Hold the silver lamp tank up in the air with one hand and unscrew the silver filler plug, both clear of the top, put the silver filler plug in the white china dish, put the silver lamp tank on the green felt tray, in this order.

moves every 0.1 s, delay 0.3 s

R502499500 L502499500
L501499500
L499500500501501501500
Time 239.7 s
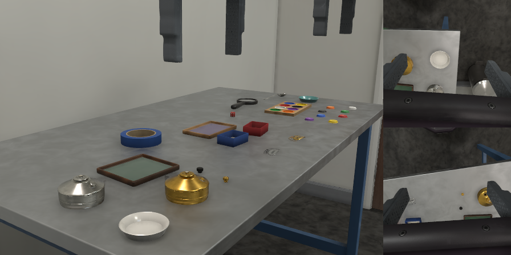C515 R562510438500600500437500422110e622404476 L504515379500600500437500422110e539424316

L496500499503502501500
L492501499504502501500
L489503499505503502500e496515490
L486505498507505502500e496521486
L483508498508507503500e497524485
L482510499508508504500e496527486
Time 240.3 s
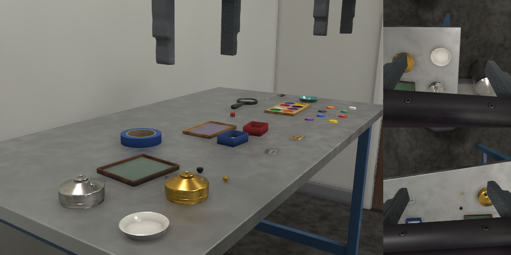C515 R562510438500600500437500422110e622404476 L502515379500600504435502424110e539426314

L482514500508510504500e494531486
R502500501 L481518502508512504500e491535488
L481523506508513505500e489539491
L483527510506515506500e487541494
L485531514505518507500e483543502
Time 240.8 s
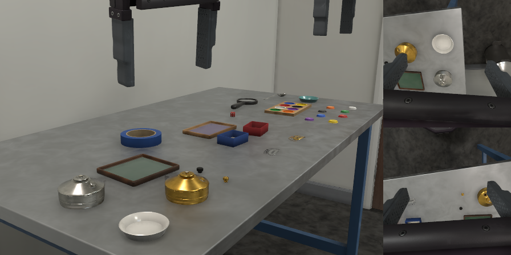C515 R562510438500600500437500422110e622404476 L492521379496598519425510435110e538440305

L488534520504521507500e481543506
L490535527502524508500
L493535532500526509500e475539519
L496535535498528511500e474533525
L496532538496531512500e474527531
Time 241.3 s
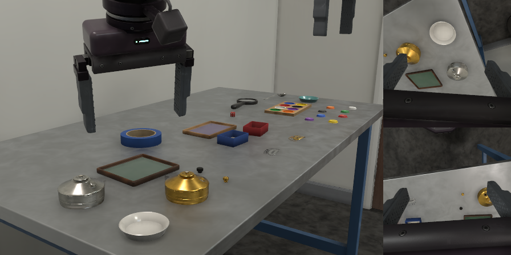C515 R562510438500600500437500422110e622404476 L482537385495594533407507464110e530463304

L496528540493533514500e472522538
L497524539491534515500e474514540
L495518537490534516500e476507542
L492513534488534517500e478501544
L489508530487533517500e481495543
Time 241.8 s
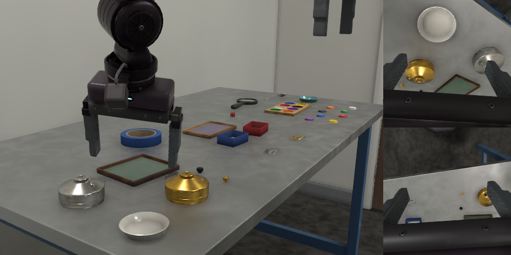C515 R562510438500600500437500422110e622404476 L478556405494595530403488521110e516480320

L486502526486531518500e485493540
L483497522485529518500e488490539
L481492518484527517500e490486537
L479488515485524517500e493484533
L480486513486520516500e495484529
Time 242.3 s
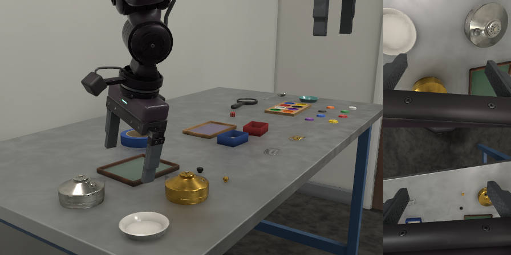C515 R562510439500600500437500422110e622404476 L472563424478596516444474579110e505479343

L481484511487517514500e496485526
L483485508489514512500e498487521
L487487506491510509500e500492517
L491489504494507507500e500495511
L496493502496504504500e500495509
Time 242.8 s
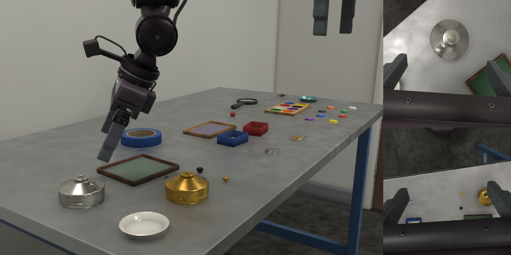C515 R562510439500600500437500422110e622404476 L460557432454589504490490599110e501471360

hold
hold
hold
hold
hold
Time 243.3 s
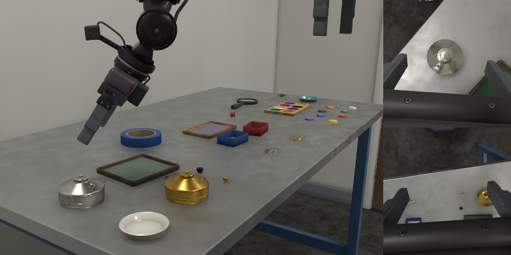C515 R562510438500600500437500422110e622403476 L455553434445584501502500600110e501467365

hold
L502498500
L503498500
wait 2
R499501501499502502500 L500510499500501500500
R497503502498505503500 L497522499500503500500
R495506503497507504500 L495535499500504500500
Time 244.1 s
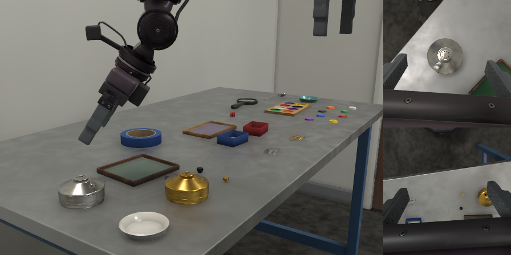C515 R562510439500600500437500422110e622403476 L456553434445584501502500600110e501467365

R493508504496509506500 L493542500500505500500
R491510505494512507500 L491541500500504500500
R489510506493513507500 L491534500
R489510506492513508500 L492526501501501500500
R490510505492513508500 L494519500
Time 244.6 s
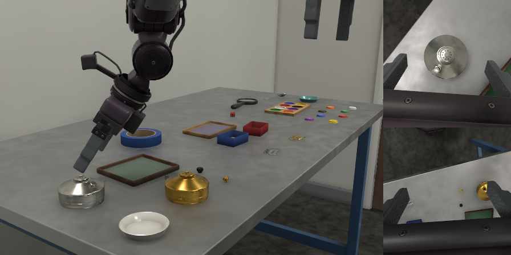C515 R559513440493600496429493429110e622405481 L453568434446584504508501600110e502473366

R493508504494510505500 L497511500
R495505503496507504500 L499506500
R497502501
R501501500499501501500
R502500500
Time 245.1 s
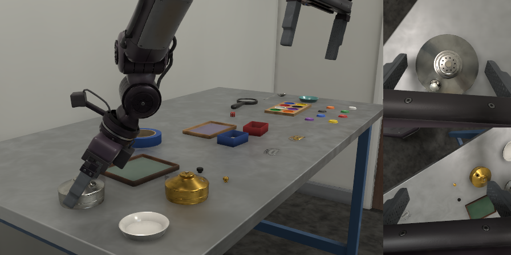C515 R553518443479597486417475450110e621412491 L448582434446584505510500600110e503480369

R502499500500500500500
hold
hold
hold
R503499500
hold
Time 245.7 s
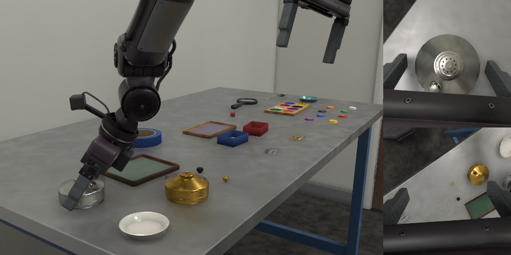C515 R552519443476596485416472453110e622413492 L448583434446584506510500600110e503481369

R502499500
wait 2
R502500500500500500494 L501499500500500500460
L502499500500500500460
L502499500500500500460
hold
L501499500500500500460
L501499500500500500460
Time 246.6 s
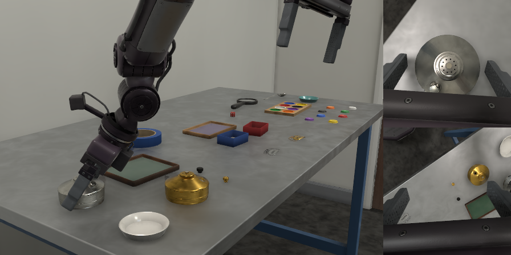C515 R552519443476596485416472453110e622413492 L448583434446584506510500600110e503481369

R501499500 L502499500500500500490
L502499500500500500490
R500501501499501501500 L501495500500500500490
R497503502497504502500 L501489500
R493507504494509504500 L502479501
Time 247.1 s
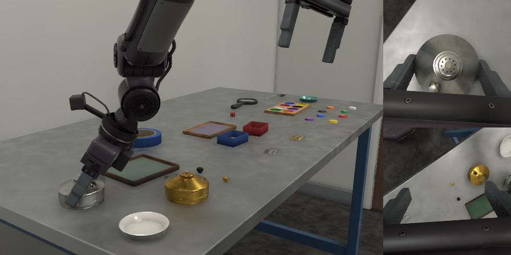C515 R552519443476596485416472453104e622413492 L448583434446584506510500600084e503481369

R488511506490514507500 L503470501499501500500e497483496
R485514509485518508500 L508468503499504500500
R481517511482520509500 L516474507500508500500
R477519511479521510500 L523482510500513500500
R476519510476522509500e510563542 L528488512500516501500
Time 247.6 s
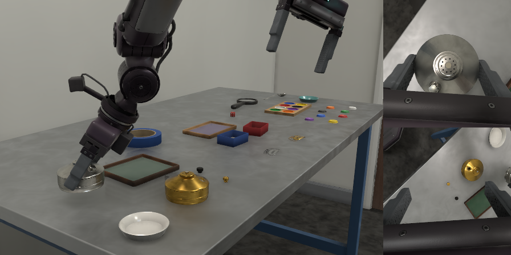C515 R547523445466591478412461472104e622417498 L448573434446584506511500599084e502476367

R476520512473522508500e516573540 L531491514500517501500
R476521515472521507500e516565528 L532491514500518500500
R476520514471519507500e510556516 L532490514500518499500
R475519513470517506500e507553510 L533491514500518500500
R475519513468515506500 L532492512500518500500
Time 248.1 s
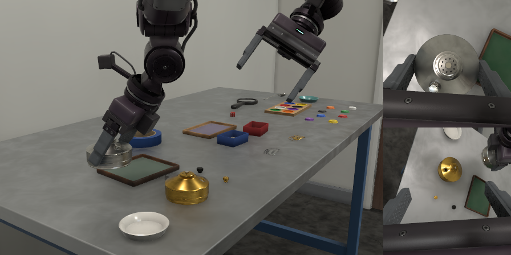C515 R532536453438567459422449536104e628452521 L464565441450584522542500591084e501470359

R476519514467513506500 L532491513500518500500
R477518513467511505500 L532492513500517500500
R476517511468508504500 L531491513500517500500
R476516505474506503500 L528492511500516500500
R475514495484503503500 L524493509501513499500
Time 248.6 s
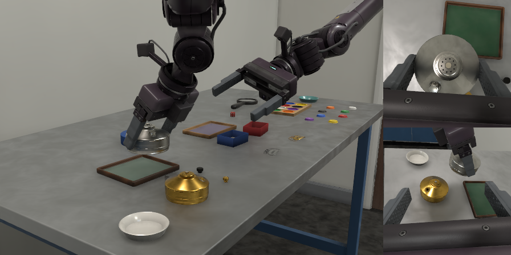C515 R519546460421535450440474576104e631476523 L480561448460584536568501574084e502467356

R476510490492501502500 L519495506501509499500
R482506489 L512496503500506500500
R490503493 L507497502500504500500
hold
R501499500
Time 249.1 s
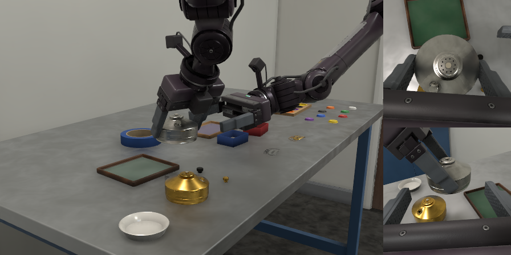C515 R506554460416514447447500585104e623497515 L493557453471584545583500555084e502466354

hold
hold
R493499494499501500500
R485500489
R482502486
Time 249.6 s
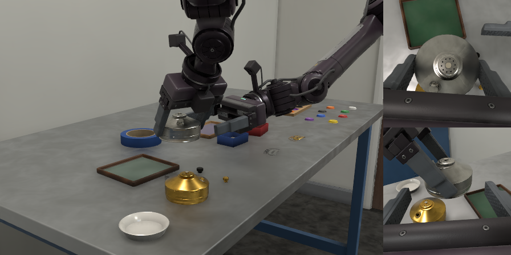C515 R504555459416514448447500585104e621499514 L494557454472584546585499553084e502465354

R482502487e480506487
R484502489e482505488 Le500498505
R488501492e486505489
R495500496
R500499499
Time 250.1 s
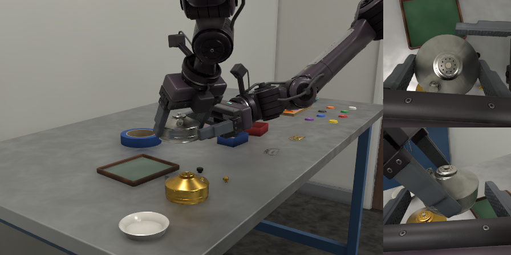C515 R495556453416514448448501585104e614501509 L494557454472584546585499553084e502466354

hold
R502499500500500501500
R501499500
hold
hold
hold
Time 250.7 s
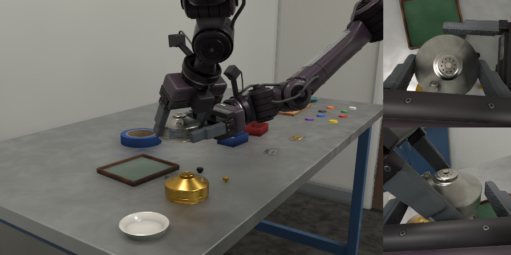C515 R492557451416514448448500585104e610503506 L494557454472584546585499553084e502465354

R502499500500500500460
R502499500500500500460
R502499500500500500460
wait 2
R501498500500500500460
R502498499500500500490
R502498499500500500490
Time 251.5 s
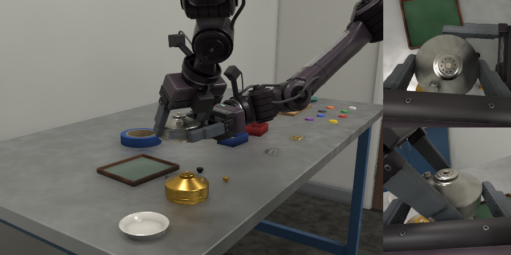C515 R492557451416514448448501585088e610503506 L494557454472584546585499553084e502465354

R502499499500500500490
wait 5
L501499501500499501513
hold
hold
hold
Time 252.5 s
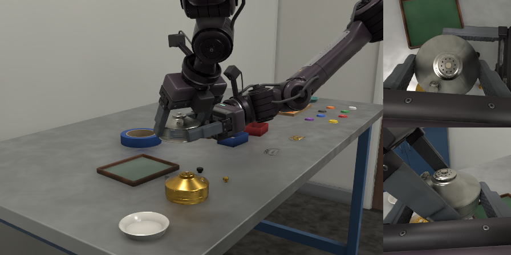C515 R492557451415514448448500585084e610503506 L494557453472584546585499553084e502464354

hold
hold
L503493498
L505480495
L506471492
L506469491
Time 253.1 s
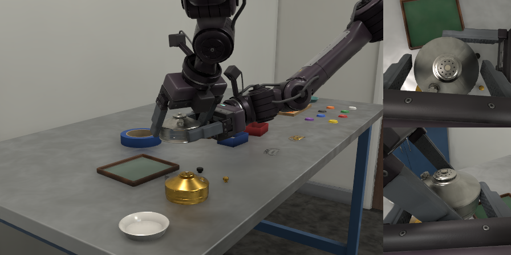C515 R492557451415514448448501585084e610503506 L494557454471584546584500554097e502464355

L505476494
L502489498
L501498500
hold
hold
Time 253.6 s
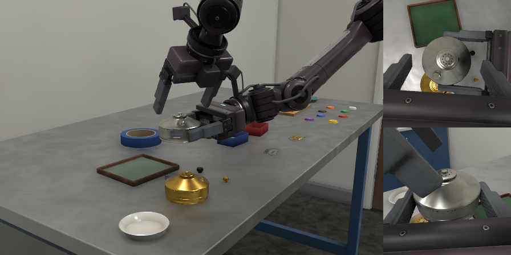C515 R492557451415514448448500585084e610503506 L496544450471584546584500553097e503460349

L502499499498507502460
L502499498495515505460
L501500496492524509460
L501501494490532512460e502491499
L501501494489537513460e502490498
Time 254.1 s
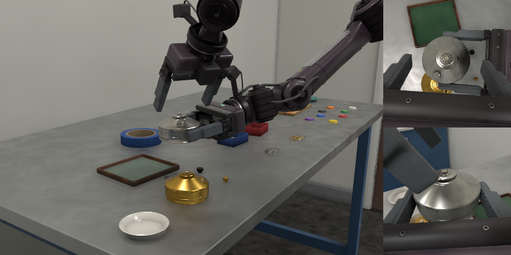C515 R492557451415514448448501585084e610503506 L496544450473585546588503547097e503459348

L501500494490539513460
L501500493490539513469
L501500494491539514500
L502501494493540514500e500502499
L502500494494540513500
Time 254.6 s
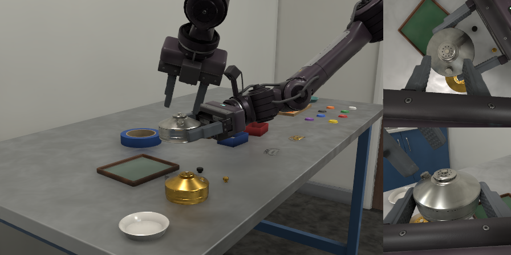C515 R492557451415514448448501585084e611503507 L496545447483588545594528481029e505455346

L501500493494539512500
L501500494495537512500
L502500495497529509500
L502500497498519506500
L501499499499509503500
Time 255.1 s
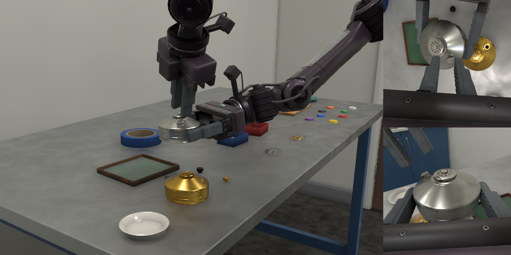C515 R492557451415514448448501585084e610503506 L495545444493590543552540425020e505455344

L501499500
hold
hold
L502506503499502502500
L502512505499505503500
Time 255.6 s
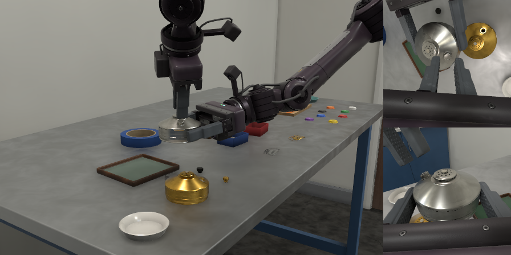C515 R492557451415514448448501585084e610503506 L495546442497591542522541411020e505454344

L502511506
L501508504
L501504502
hold
hold
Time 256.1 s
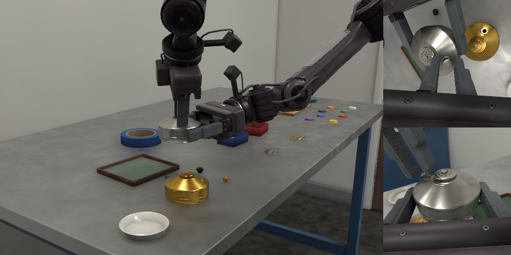C515 R492557451415514448448501585084e610503506 L495550444497591541517541410020e504455347

L502499500500500500480
hold
hold
hold
hold
hold
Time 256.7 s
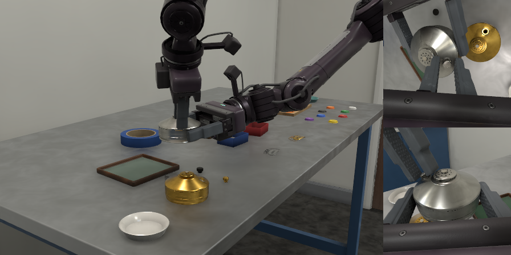C515 R492557451415514448448501585084e610503506 L495551444497591541517541410020e504455348

L502499500500497499500
L502499500500480491500
L502499500501462483500
L502499500502455480500e499507500
L501499500502453479500
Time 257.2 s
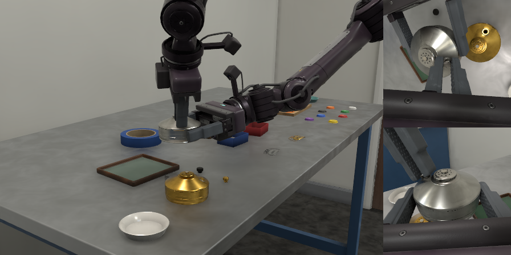C515 R492557451416514448448501585084e610502506 L495551444497591541519541411011e504455348

L501499500502453479500
L502499500502453479500
L502499499502453479500
L502499500502453480500e499507502
L502499500501453479500
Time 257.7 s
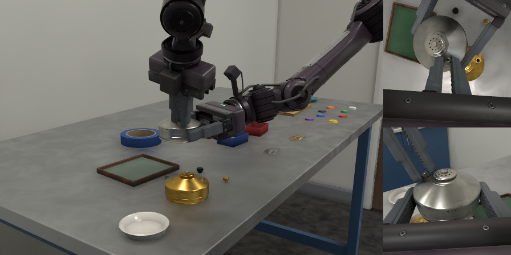C515 R492557451416514448448501585084e611503507 L495551444497591541589521459011e504460346

L502499500501454479500
L502500500502454479500
L502499500502453479500e500506501
Re498501498 L502499499501453479500
L502499500501453479500
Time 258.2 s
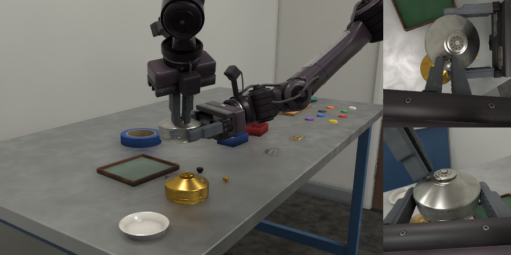C515 R492557451416514448448501585084e611503506 L495551444498591541587482546011e504465345

L502499500501453479500
L502500499501453479500
L501499500502453479500
L502499500502453479500
L502499500501454479500
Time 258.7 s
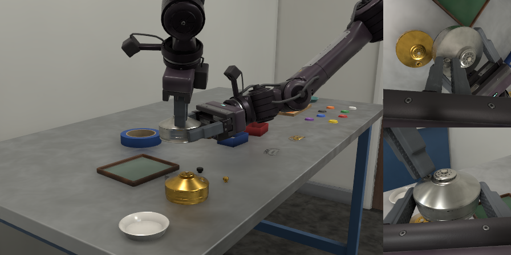C515 R493557451416514448448501585084e611503506 L495551444498591541505459591011e504468344

L502499500501454479500
L502499500502453479500e499504504
L502499500502453479500
R501498500 L502499500502453479500
L502499500502453478500
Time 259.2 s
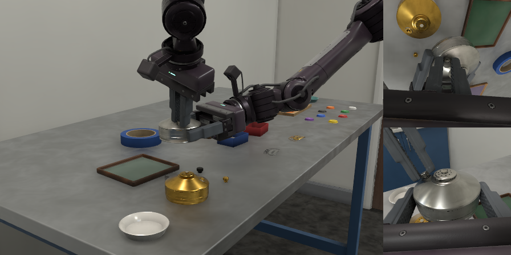C515 R492557451416514448448501585084e611503506 L495551444497591541419473553011e504472343

L502499500502454478500
L502499500502454479500
L502499500502453479500e500504502
L502498499502453479500
L502498499501453479500
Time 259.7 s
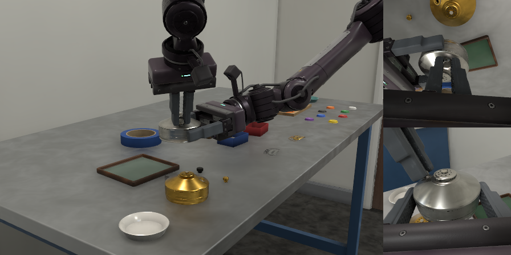C515 R492557451416514448448501585084e611503507 L495551444497591542407512466011e504476342

L502498499501457480500
L502497500501474488500
L502498500501491496500
hold
L502498499
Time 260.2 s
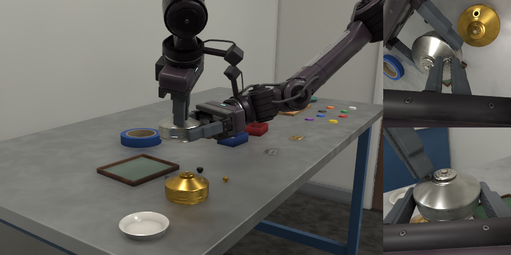C515 R492557451416513448448501585084e610503506 L495550444497591541477539411011e505479342

L502498499499501500510
L502498500499501500507
hold
L502498500500500501500
L501499500500503502500
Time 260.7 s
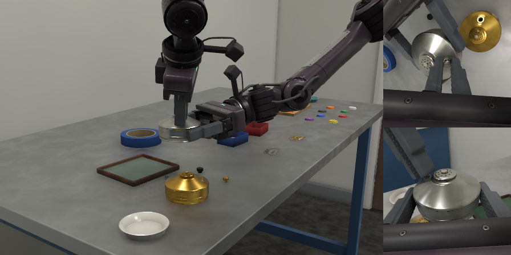C515 R492557451416514448448501585084e610503506 L495550444497591541486540409011e505479342

L501500500499521509500e498495504
L501500500498539518500
L501499501498547522500
L502500501498548522500
L502500501498548521500e499494502
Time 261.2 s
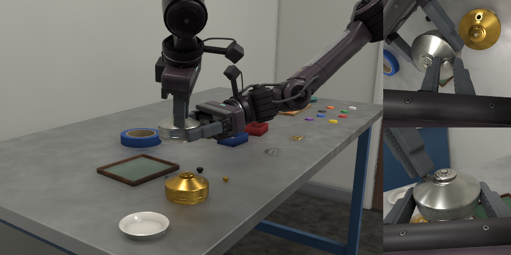C515 R492557451415514449448500585084e610503507 L495550444497591541471538412018e505478343

L502499500498548521500
L502499500498548522500
L502500500498548522500e498492504
L501499500498548522500
L501498500498548522500
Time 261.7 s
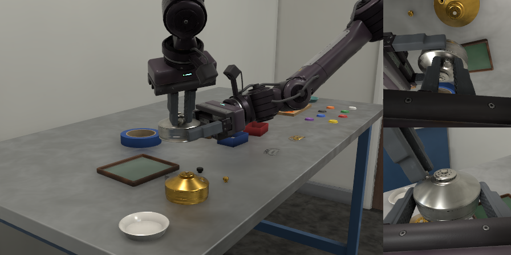C515 R492557451415514448448501585084e610502506 L495550444497591541404508475018e504475343

L501499500498547522500
L501499500498547522500
L502499500498548522500
L502499500498548522500e499491504
L502499500498548522500
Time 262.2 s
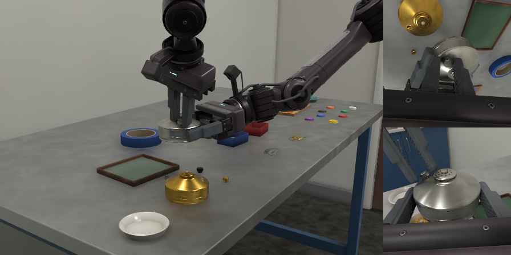C515 R492557451415514449448501585084e611503507 L495551444497591541427469561018e504472343

L502499500498548522500
L501499500498548522500
L501499500498548522500
L501499500498547522500e499491505
L502499500498547522500
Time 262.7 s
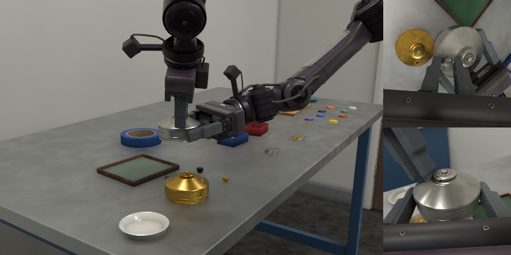C515 R492557451415514448448501585084e611503507 L495551444497591541520460589018e504468344

L502499500498548522500
L502499500498548521500
L501499500498548522500e499490506
L501499499498544521500
L502499500499527513500
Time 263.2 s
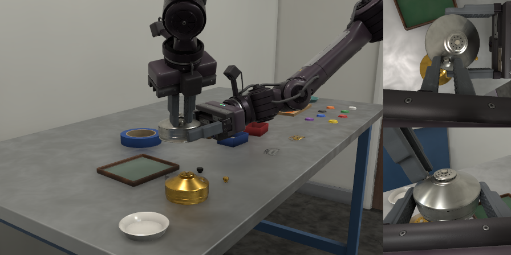C515 R492557451415514448448501585084e610503506 L495551444497591541594489533018e504464345

L502499500499509504500
hold
hold
L502500500500500500482
hold
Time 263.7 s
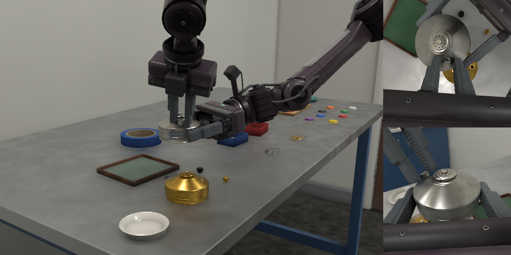C515 R492557451416514448448501585084e610502506 L495551444497591541595516472018e504460346

L501499499
hold
hold
hold
L502499500500497498500
